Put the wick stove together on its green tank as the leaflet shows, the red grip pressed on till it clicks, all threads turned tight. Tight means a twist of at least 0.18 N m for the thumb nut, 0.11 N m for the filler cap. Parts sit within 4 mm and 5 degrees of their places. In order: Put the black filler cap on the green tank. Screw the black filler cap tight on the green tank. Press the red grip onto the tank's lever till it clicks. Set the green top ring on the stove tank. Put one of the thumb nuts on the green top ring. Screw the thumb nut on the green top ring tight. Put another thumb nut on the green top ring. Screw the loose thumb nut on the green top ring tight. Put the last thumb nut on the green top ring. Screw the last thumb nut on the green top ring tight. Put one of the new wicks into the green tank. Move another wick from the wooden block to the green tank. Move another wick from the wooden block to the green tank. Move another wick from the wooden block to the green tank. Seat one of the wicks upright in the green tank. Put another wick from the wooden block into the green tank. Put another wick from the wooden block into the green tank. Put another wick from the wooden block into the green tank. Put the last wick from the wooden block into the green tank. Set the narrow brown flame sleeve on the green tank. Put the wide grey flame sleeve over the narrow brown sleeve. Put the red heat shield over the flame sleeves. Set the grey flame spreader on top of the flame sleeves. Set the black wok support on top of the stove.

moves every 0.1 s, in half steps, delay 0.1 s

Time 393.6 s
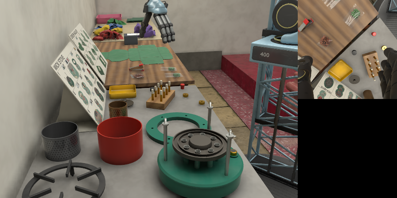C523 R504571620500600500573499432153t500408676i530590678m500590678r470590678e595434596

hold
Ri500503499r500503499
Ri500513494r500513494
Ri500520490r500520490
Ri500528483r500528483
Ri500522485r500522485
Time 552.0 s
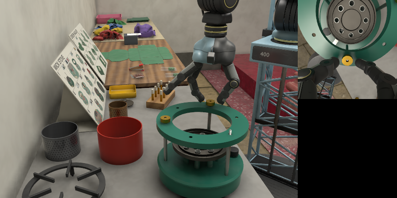C523 R542584453499600499406499534035t500470676i530625657m500528678r470623658e604428502

R500500502500404500500
R500500502500404500500
R500500502500406500500
R500500500500406500500
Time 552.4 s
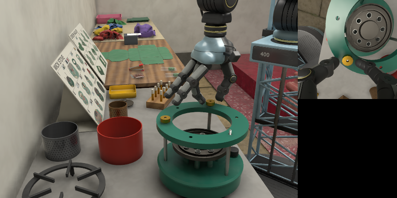C523 R542584453499600499409499458035t500470676i530625657m500528678r470623658e599428507

R498500500500404500500
R500500500500404500500
R500500502500406500500
R500500500500406500500e469504530
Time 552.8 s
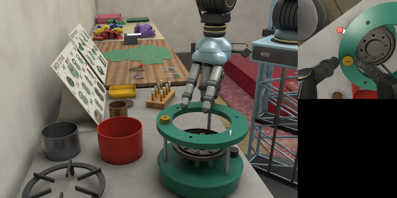C523 R542584453500600498457499410035t500470676i530625657m500528678r470623658e594428512

R498500500498404500500
R498500500498404500500
R500500500500406500500
R500500498500406502500
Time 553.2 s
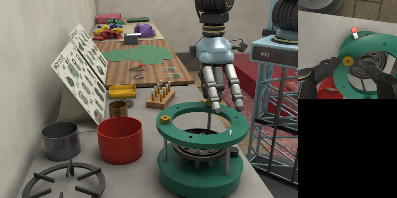C523 R542584453502600498524498403035t500470676i530625657m500528678r470623658e588429517

R500500500500404502500
R500502500500404500500
R500504500500406500500
R498508500500406500500
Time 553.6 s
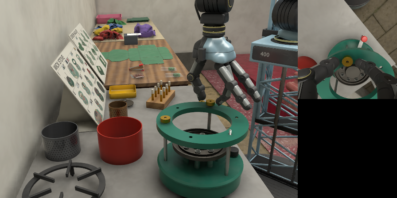C523 R542584453502600499580498440035t500470676i530625657m500528678r470623658e583431522

R500510500500404500500
R500508498500414500500t500503500m500496500r500501499
R500504498500430500500t500505500m500494500
R500500500500454502500m500494500
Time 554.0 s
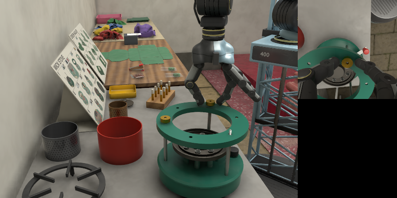C523 R542586452502600500600498500033t500471676i530625657m500526678r470623659e576434527

R502500502500480500500t500505500m500494500r500502498
R502500500500496500500t500505500
Rt500501500
Rt500503499i500498502m500493497r500501499
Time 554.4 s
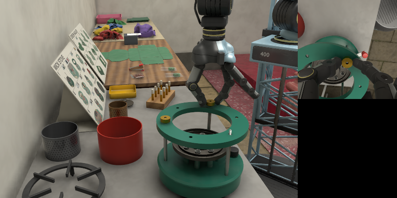C523 R542586453502600501599498515023t500475676i530625657m500522679r470622659e574435528

R500500500500516500500t500507497i500495504m500486494r500498502
R500500500500544500500t500511496i500493506m500481492r500494505
R500500498500572500500i500492506m500482493r500492507
R500498498500590502500i500492506r500491506
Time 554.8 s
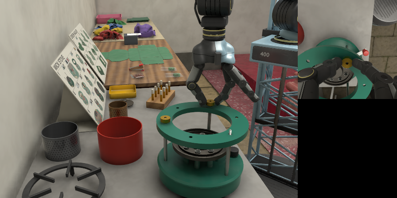C523 R542586453502600500600498495021t500476675i530619661m500520678r470618663e575434527

R500498498500596502500i500492506r500493505
R500498498500598500500i500492505r500493505
R498498500500598500500i500492505r500492505
R500498500500598500500i500492505r500495503
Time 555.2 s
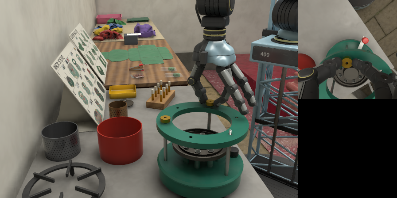C523 R542586452501600500574499432020t500476675i530609668m500519678r470609670e582432521

R500498500500600500500i500492505r500499500
R500498500500600500500i500492504r500498501
R500498500500598500500i500491504r500497502
R500498502500598500500i500493503r500495502
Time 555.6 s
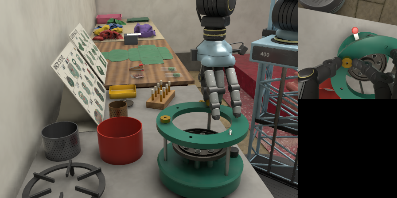C523 R542586452501600499511499401020t500476675i530600673m500519678r470604672e588430515

R500498502498598500500
R502498502500598500500
R502498502500598500500t500511496r500496502
R502498500500598500500
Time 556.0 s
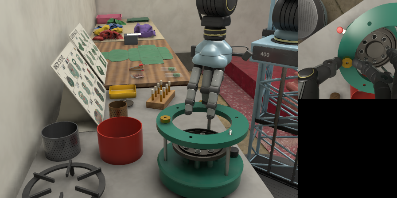C523 R542586452500600499452499412021t500476675i530595676m500520678r470599674e593429510

R502498502500598500500
R502498502500598500500
R502498502500600500500
R504498503500600500500
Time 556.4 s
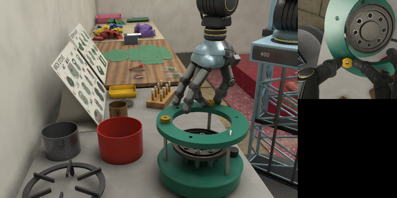C523 R542586452499600499404499473020t500477675i530595676m500520678r470596676e598429505

R504498501500598500500
R504498501500598500500
R504500501498598500500
R504500503498598498500
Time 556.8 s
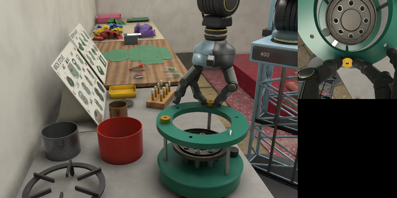C523 R542586452499600500406499535020t500477675i530595676m500520678r470596676e604429500

R504498501500598498500
R504500501500598498500
R504500501500598500500
R504500501500598500500
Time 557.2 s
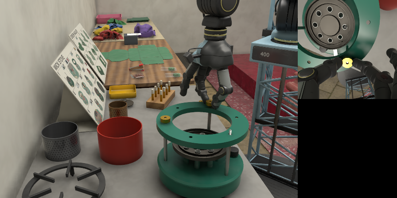C523 R542586453499600500460500592020t500477675i530595676m500520678r470596676e609430494

R504500499500598498500
R504500499500598498500
R502500498500594498500t500505499m500491497
R502500498500584500500t500501500m500499500
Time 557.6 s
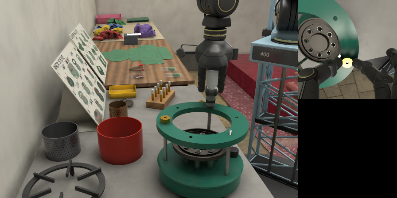C523 R542586453499600500529500596020t500477675i530595676m500520678r470596676e614432488

R502500498500560500500t500499500m500501500e515508482
R502500498502530500500
R502502500t500499499m500500499
Rt500499500i500502499m500501500r500502499
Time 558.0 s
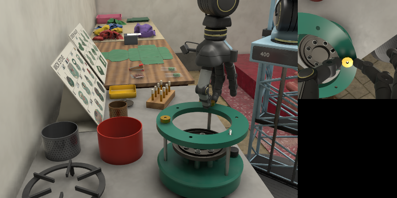C523 R542586452499600501561500579024t500475676i530595676m500523679r470596676e617434484

Rt500495500i500504498m500505500r500504498
Rt500493500i500516491m500507500r500516491
Ri500520489m500507499r500517490
Rt500498500i500516490r500519487
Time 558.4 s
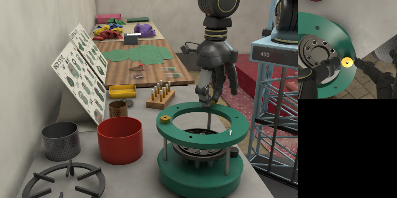C523 R542586452499600501561499579031t500472675i530600673m500526678r470601674e618434483

R500498500500494500500i500515490m500501500r500514489
R500494500500480500500i500510492m500499501r500510492
R500490500498458500500i500507494r500506495
R500490502498430500500i500502498m500498500
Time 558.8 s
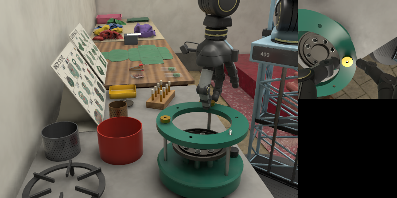C523 R542585452499600501553499585037t500469675i530622660m500529678r470622659e617433484

R500492502500412500500i500505496r500502498
R500496502500406500500
R500498500500406500500
R500498502500404500500i500501499
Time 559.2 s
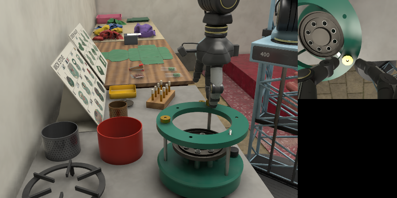C523 R542584453499600500494500600036t500470675i530624657m500528678r470624657e613431491

R500498502500404500500
R500498502500404500500
R500500500500406500500
R500500500500406500500
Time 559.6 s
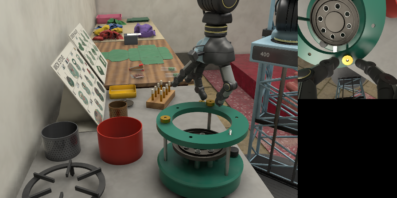C523 R542584453499600500438500578036t500470675i530625657m500528678r470624657e608429496

R500498500500406502500
R500498500498404502500
R500498500500404500500
R500500502500406500500
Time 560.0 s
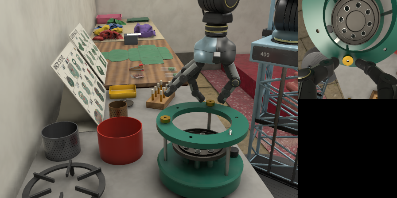C523 R542584452499600499401499513036t500470675i530625657m500528678r470625657e604428502

R500500500500406500500
R500500502500406500500
R500500502500404500500
R500500500500404500500
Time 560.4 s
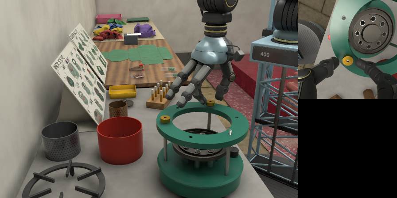C523 R542584453500600499415499447036t500470675i530625657m500528678r470625657e599428507

R500500500500406500500
R498500500500406500500
R498500500500406500500
R498500500500406500500e471504530
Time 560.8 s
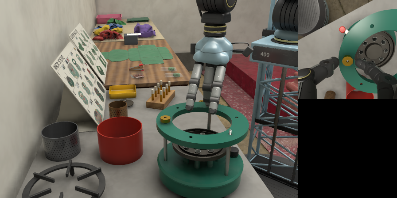C523 R542584453501600499468499405036t500470675i530625657m500528678r470625657e595428511

R500500500500406500500
R500500500500404500500
R500500500500404500500
R500500500500406500500
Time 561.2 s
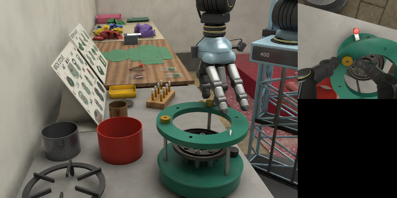C523 R542584452501600499536499407036t500470675i530625657m500528678r470625657e589429517

R498502500498406500500
R500504500498406502500
R500508500500404502500
R500510500500404500500
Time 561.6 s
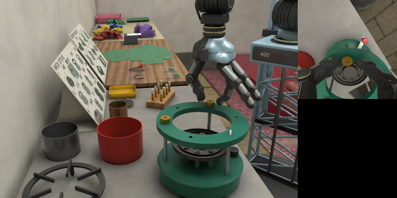C523 R542584453501600499587499450036t500470675i530625657m500528678r470625657e583431522

R500508498500412500500t500502501m500497500
R500504500500428500500t500505501m500495500
R502502500500448500500t500508500m500495500
R500500500500474500500t500505500m500495500
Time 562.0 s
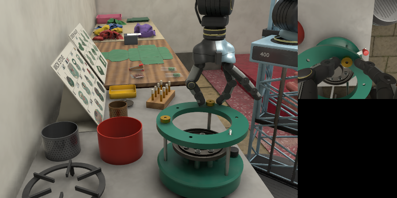C523 R542586452501600500600499502032t500471676i530625657m500526678r470625657e577434526

Rt500501500m500495500
Rt500503499m500496499
Rt500515494i500496503m500480491r500497503
R500500500500512500500t500526489i500493506m500466482r500494505
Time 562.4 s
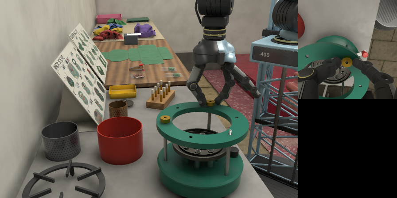C523 R542586452501600500599499514023t500475676i530624657m500521678r470624657e576434527

R500500500500536500500t500531485i500493506m500459476r500493506
R500498498500562500500t500529486i500492506r500492506
R500498498500580500500t500529486i500492506m500459477r500492506
R502498498500588500500i500492506r500492506
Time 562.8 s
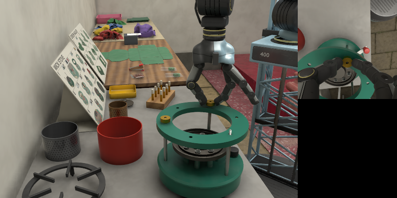C523 R542586452501600500599499483019t500478675i530615665m500519677r470616663e578433525

R502500498500592500500i500492505r500492505
R502500498500592500500i500492505r500492505
R502498500500592500500i500493504r500492505
R502500500500592500500i500493504r500492505
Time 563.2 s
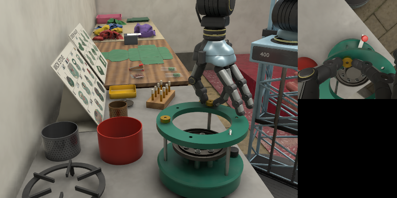C523 R542586452501600500568499426018t500478675i530606671m500519677r470607670e584431519

R502500500500592500500i500494503r500492504
R502500500500592500500i500495502r500493504
R502500500498592498500i500496502r500494503
R502500500498592498500i500496502
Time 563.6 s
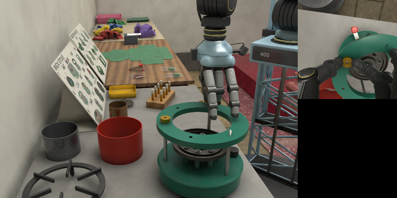C523 R542586452500600500508500400018t500478675i530598675m500519677r470598675e589430514

R502500500500590500500
R502500500500590500500
R502500500500592500500
R502500500498592500500
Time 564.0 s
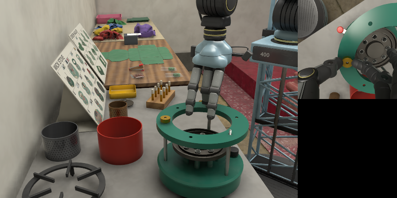C523 R542586452500600499446499416018t500478675i530596676m500519677r470595676e594429510

R502502500500592500500
R502502500500592500500
R502502498500592500500
R502502500498590500500
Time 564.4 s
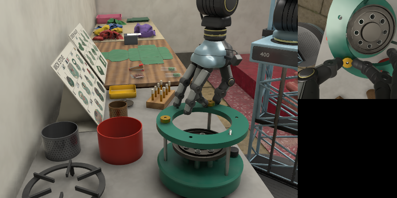C523 R542586452499600499405499468018t500478674i530595676m500520677r470595676e599429505

R502502500498590500500
R502502500500586500500
R502502498500572500500
R502502500500556500500
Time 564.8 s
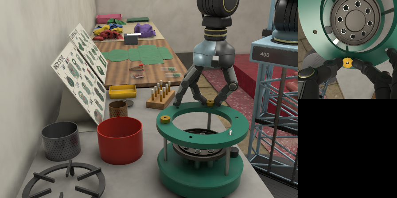C523 R542586452499600499404499529018t500478674i530595676m500520677r470595676e603429500

R502502500500544500500
R502502500500540500500
R502502500500538500500
R502502500500538500500
